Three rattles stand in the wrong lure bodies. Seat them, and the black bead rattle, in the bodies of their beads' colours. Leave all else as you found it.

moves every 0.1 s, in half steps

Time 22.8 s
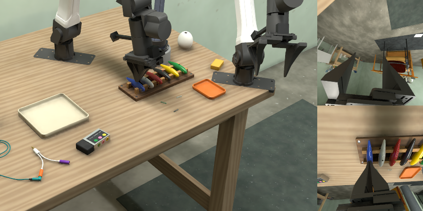C535 R497711584519598489563497577006 L586683549499579439600506506075

hold
hold
hold
R500498498
R498488496500500498500
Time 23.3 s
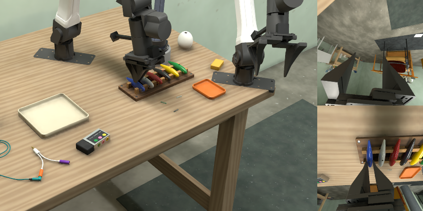C535 R497711584519598489563497577014 L586683549499579439600506506075

R502480500500500500500
R508478506502500502500
R520478512504500506500
R534486525506500510500
R545496537510500514500
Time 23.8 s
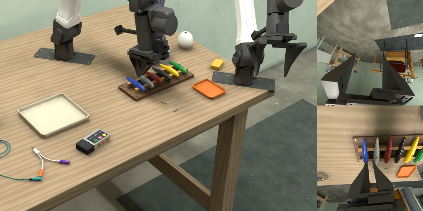C535 R501707588514599492563497577014 L586683549499579439600506506075

R547504545512500516500
R545508541514502514500
R539510535512502512500
R531512527508500508500
R520518516506500504500
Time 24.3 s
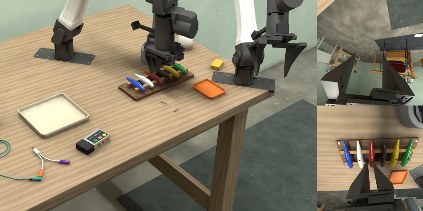C535 R509709596506600500564496577014 L586683549499579439600506506075

R510520508
R508518506
hold
hold
hold
R500512506502500504493
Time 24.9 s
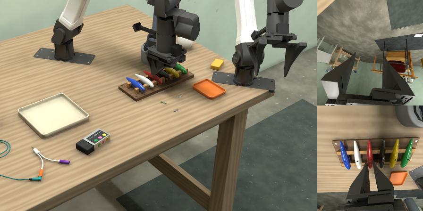C535 R510710596506600500564496577014 L586683549499579439600506506075

R500514508
hold
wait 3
R500510506502500502495
hold
hold
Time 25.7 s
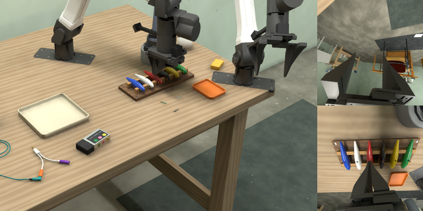C535 R510711596505600500564497577002 L586683549499579439600506506075

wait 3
R500500504
R500482500500500498500
R502468498500500496500
R502456500
R502450502
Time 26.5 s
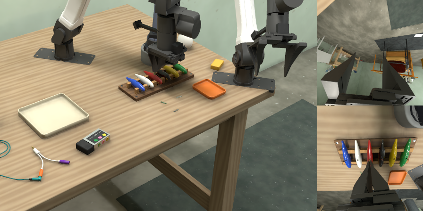C535 R510707596505600501564497577002 L586683549499579439600506506075

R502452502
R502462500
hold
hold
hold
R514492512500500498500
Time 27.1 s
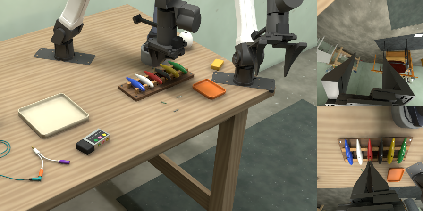C535 R510704596505600501564497577002 L586683549499579439600506506075

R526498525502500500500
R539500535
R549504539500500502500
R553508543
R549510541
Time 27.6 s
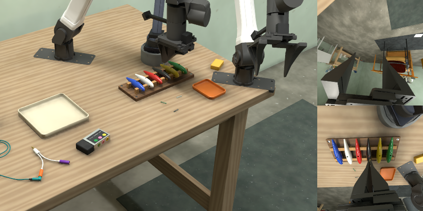C535 R518703603505600500564497577002 L586683549499579439600506506075

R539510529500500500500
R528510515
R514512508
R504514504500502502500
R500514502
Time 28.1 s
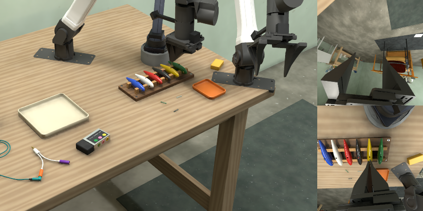C535 R523704607506600500564496577002 L586683549499579439600506506075

hold
R498514504
R498512504500500504500
hold
R498506500504500506500
R500504498508500508500
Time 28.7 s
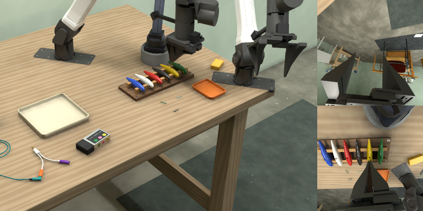C535 R523705607504600501564496577002 L586683549499579439600506506075

R502504498512500512500
R502504496514500514500
R500504494512500514500
R500504496510500510500
hold
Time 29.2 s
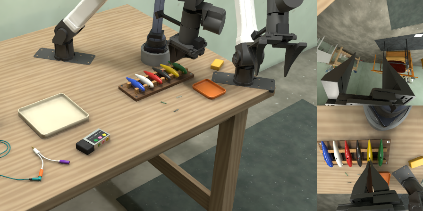C535 R523705607495599509564496577002 L586683549499579439600506506075

R500504498
hold
hold
R500504498
R500502498
R498502498
R498504498504500502500
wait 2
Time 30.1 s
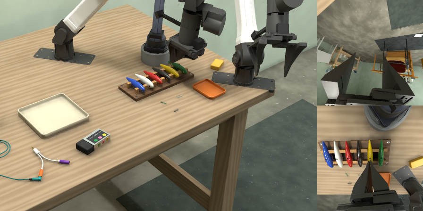C535 R523705606494599510564496576002 L586683549499579439600506506075

hold
R500508500502500502500
R498512502
R498516502
R496520502504500504500
R494522502
R496526502
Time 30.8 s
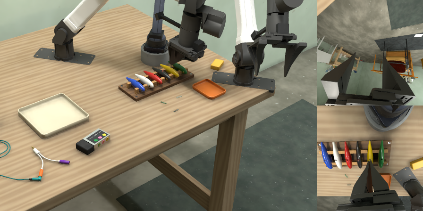C535 R522707607494599511564496576002 L586683549499579439600506506075

R496530502
R498528502
R498524500
R498520500
hold
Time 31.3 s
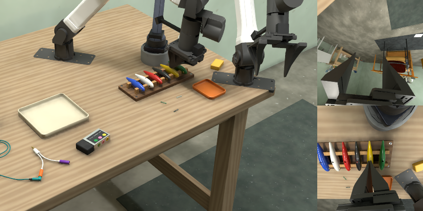C535 R523710607494599511564496576002 L586683549499579439600506506075

hold
R496514500
hold
R496514502502500502512
hold
R496512500
hold
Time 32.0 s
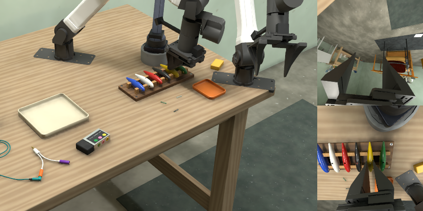C535 R522711607493599511564496576014 L586683549499579439600506506075

R500504500
R502488498500500498500
R504472496498500494500
R498468490496504492500
R490470482492506490500
R478474476486510486500
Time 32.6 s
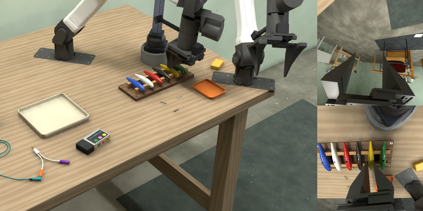C535 R522709605495599510565496575014 L586683549499579439600506506075

R469482473482512484500
R468492475484512484500
R476502480488510488500
R484516488494508496500
R490524494498504502500
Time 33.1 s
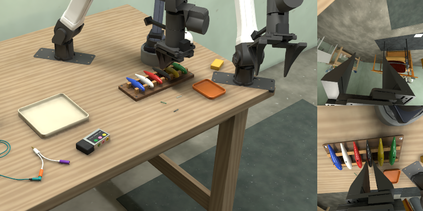C535 R516709601505600500570497571014 L586683549499579439600506506075

R496518496
R500512496
R498512496
hold
hold
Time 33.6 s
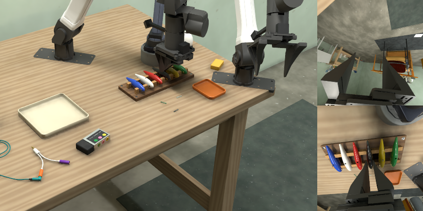C535 R516710601505600500570497571014 L586683549499579439600506506075

hold
R494512496500502504493
R494514496
R494514498
hold
hold
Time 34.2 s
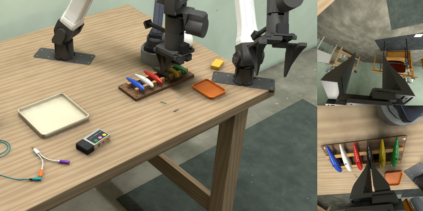C535 R516711601505600500571497571005 L586683549499579439600506506075

hold
hold
hold
R496512498502502504495
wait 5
R498500498500502502500
R502480502498500498500
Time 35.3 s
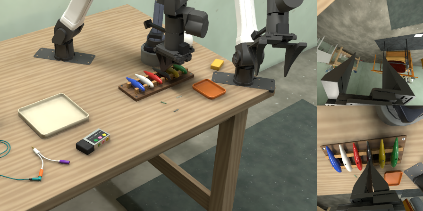C535 R516710601505600500570496571003 L586683549499579439600506506075

R504466504
R502454502
R502450502496500496500
R502454502
R502462502
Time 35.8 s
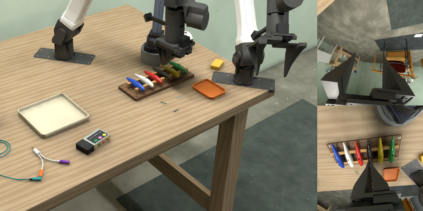C535 R516704602505600500570497571003 L586683549499579439600506506075

R502474500
hold
hold
R492490490498510498500
R480496480498522498500
R469498473498534498500
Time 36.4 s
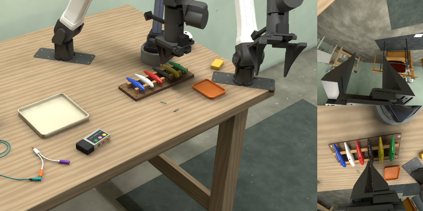C535 R515703600505600499574497567003 L586683549499579439600506506075

R461500469500540498500
R469500473500532498500
R480502482498520500500
R490502492498510500500
R496500496498506498500
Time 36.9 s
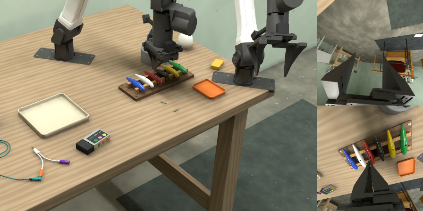C535 R509705595504600499586497550003 L586683549499579439600506506075

hold
hold
R498496498
hold
hold
R500496500
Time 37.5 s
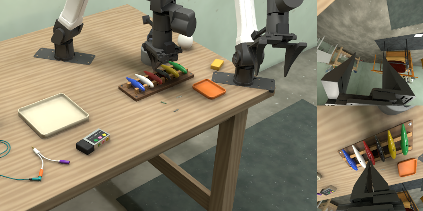C535 R509706595504600499587497550003 L586683549499579439600506506075

R502500502500500496500
R502508502502500498500
R500514502502500500500
R500520500
R500524500
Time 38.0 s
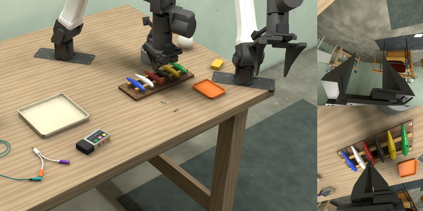C535 R510707596505600499586496550003 L586683549499579439600506506075

R500528500
R500530500
R500528500
R500522500
hold
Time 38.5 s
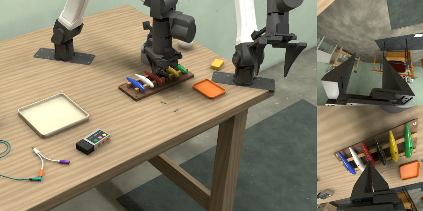C535 R510711595505600499587496550003 L586683549499579439600506506075

hold
R500500500500500500500
hold
hold
hold
R500502500500500500514
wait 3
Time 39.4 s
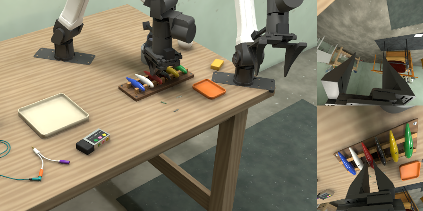C535 R510711596505600499586496550017 L586683549499579439600506506075

R500500500
R502490500
R502480498500502498500
R504476492502506496500
R508480488506514496500
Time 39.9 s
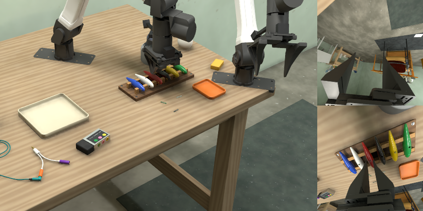C535 R510709595505600501587496549017 L586683549499579439600506506075

R515486472512530496500
R521496458518544494500
R525506444526558493500
R525510438534568493500
R529510429540578493500
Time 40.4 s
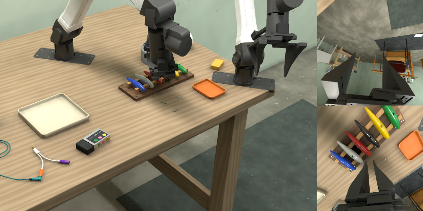C535 R515708584514598515599485507017 L586683549499579439600506506075

R532508423542582493500
R532508419542584493500
R530508419544582495500
R526508424544576495500
R521510432540566495500
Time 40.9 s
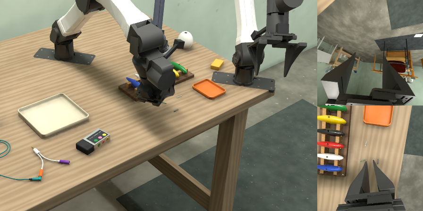C535 R522709566535588531581488442017 L586683549499579439600506506075

R517514442534554497500
R515520452526540497500
R511528468518526498500
R504534486512514500500
R502532496
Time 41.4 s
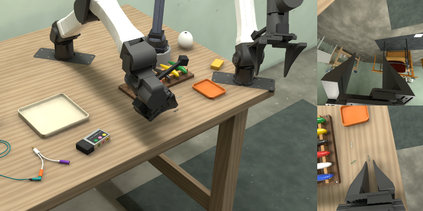C535 R524713559544583534564497423017 L586683549499579439600506506075

R500526500
R498522502
hold
hold
hold
R506506508504500498500
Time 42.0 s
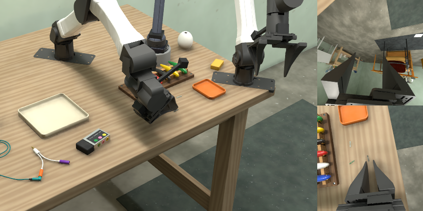C535 R524715559544583534564497423017 L586683549499579439600506506075

R512500514502498498500
R512508516
R512516518
R510524516502500500500
R506524510502500500500
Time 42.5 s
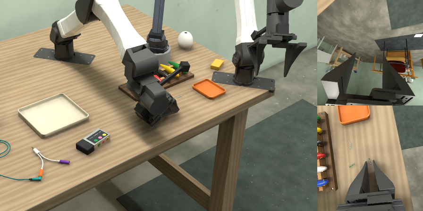C535 R526719562543583535565499424017 L586683549499579439600506506075

R504518506
R502514504502500500500
hold
hold
R502512506502500500490
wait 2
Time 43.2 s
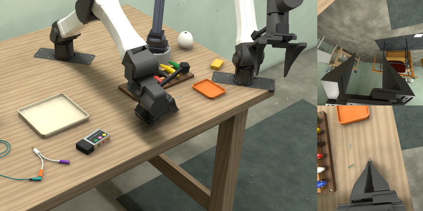C535 R526719561544583535565498424004 L586683549499579439600506506075

hold
hold
hold
R500512506502500502495
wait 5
R502500504
R504476500498500498500
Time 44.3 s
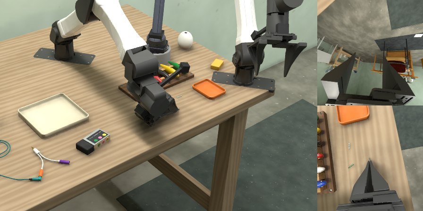C535 R526719562544583535565498424003 L586683549499579439600506506075

R506454498494498498500
R504434498490496496500
R502420502482488494500
R498420512472478489500
R498432520460466485500
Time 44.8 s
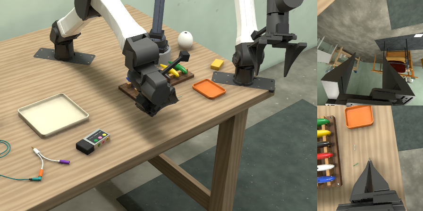C535 R526710563543584533569492428003 L586683549499579439600506506075

R493452532452456483500
R489474544444448483500
R487486550436440483500
R485488552428436481500
R485486554422432480500
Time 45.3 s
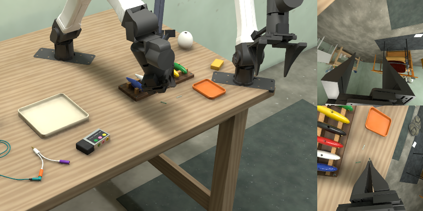C535 R524704572547588513587457475003 L586683549499579439600506506075

R483484558418430480500
R485482562416432480500
R485484564416434480500
R481490564418438482500
R481494560420446484500
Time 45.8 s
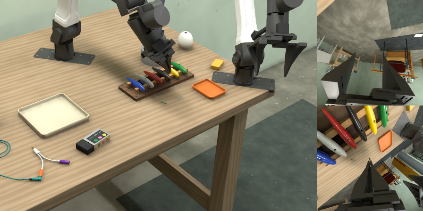C535 R521701586561578485571454553003 L586683549499579439600506506075

R479496560422452486500
R479496554430458487500
R481496548438464487500
R485502542448472489500
R487510534456478491500
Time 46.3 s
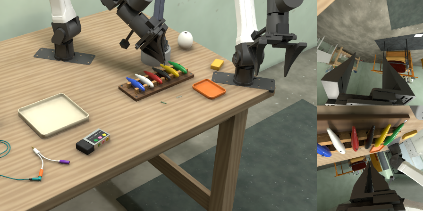C535 R517700598576558471544487589003 L586683549499579439600506506075

R489522526468484495500
R492536516482490500500
R494538508492496502500
R496530504
R498522502
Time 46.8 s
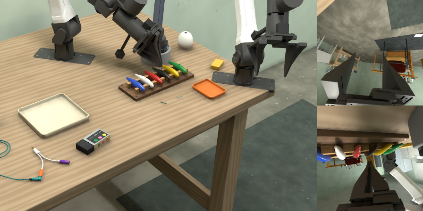C535 R516706602579552468537500593003 L586683549499579439600506506075

hold
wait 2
R500496500498500500500
R502486500496500498500
R502486500498500496500
R502490500500502496500
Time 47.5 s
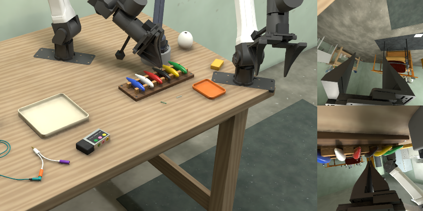C535 R516706602579552468538500593003 L586683549499579439600506506075

R502500500
R502506500502504500500
R502510500
hold
hold
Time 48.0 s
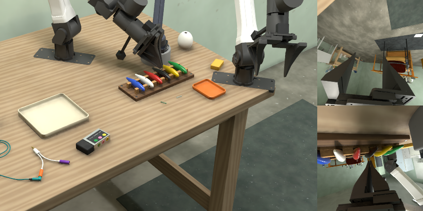C535 R516707602579552467539499592003 L586683549499579439600506506075

hold
R498508504502500500500
R498512506
R498516506502498502500
R496520506504498506500
R490528508
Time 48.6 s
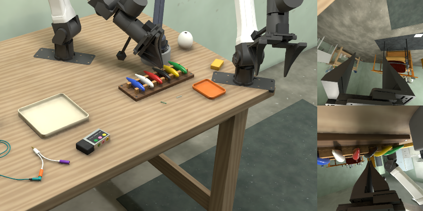C535 R516707602579551467539499592003 L586683549499579439600506506075

R486536512506500508500
R484540512
R484540512506498510500
hold
hold
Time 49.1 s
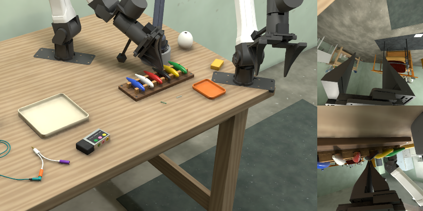C535 R517709602580551467539499592003 L586683549499579439600506506075

R482530512506498510523
hold
R484530514506498510500
hold
hold
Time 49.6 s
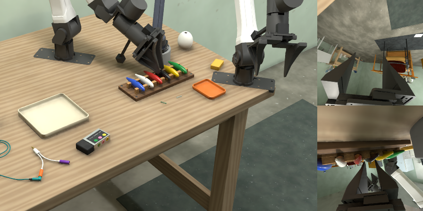C535 R516710602579552467539499592026 L586683549499579439600506506075

hold
R490514508
R498488504502498500500
R508454502498498494500
R504426504496498490500
R494412504
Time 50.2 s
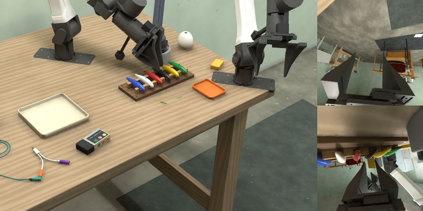C535 R515706602579552468538498592026 L586683549499579439600506506075

R484422510498500494500
R482438514
R482456512
R486466508
R492476506
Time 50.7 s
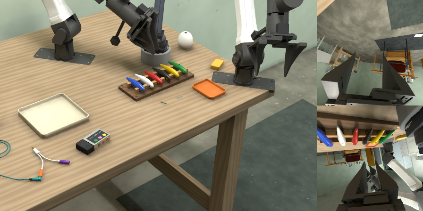C535 R511694604580550468538498592026 L586683549499579439600506506075

hold
hold
R504486500
hold
hold
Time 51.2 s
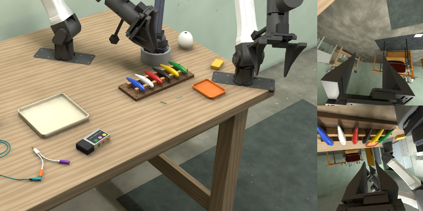C535 R510693605580550468538498592026 L586683549499579439600506506075

hold
hold
hold
hold
hold
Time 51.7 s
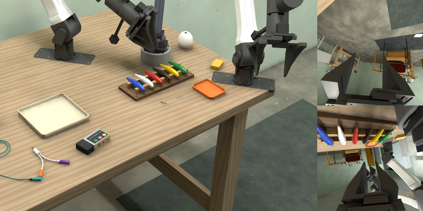C535 R510693605580550468538498592026 L586683549499579439600506506075

done
